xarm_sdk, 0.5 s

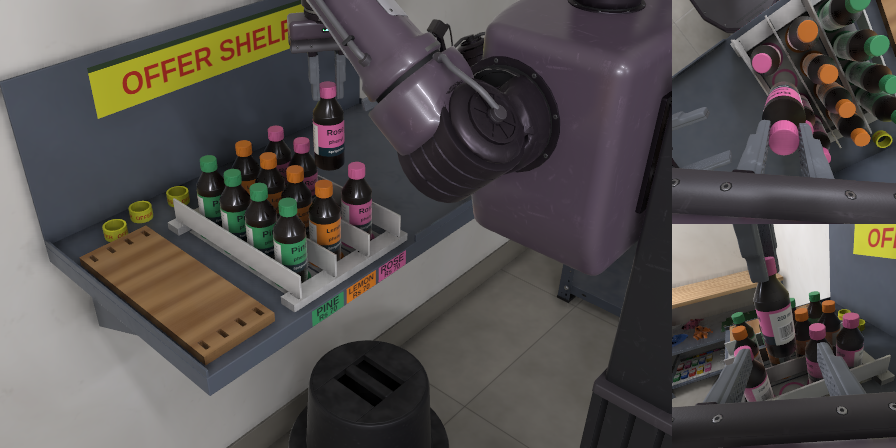R 463 -97 189, 25 95 -20, 96 -27 -8, 64. L 481 9 253, 0 0 -100, 60 80 0, 26. Base. Camera -313 784 743, 59 -58 -56, -71 -70 -2
right.set_servo_cartesian([463.2, -97.1, 189.4, -157.2, -77.4, 51.6])
right.set_gripper_position(492)
left.set_servo_cartesian([481.3, 8.6, 252.7, -179.9, -0.1, 143.3])
left.set_gripper_position(203)
base.move(0.0, 0.0, 0.0)

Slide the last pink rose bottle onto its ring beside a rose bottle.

right.set_servo_cartesian([459.2, -115.1, 214.8, -164.1, -34.4, 48.2])
left.set_servo_cartesian([481.2, 10.1, 166.2, -180.1, -0.3, 155.1])
left.set_gripper_position(126)
base.move(0.1, -0.2, 0.0)
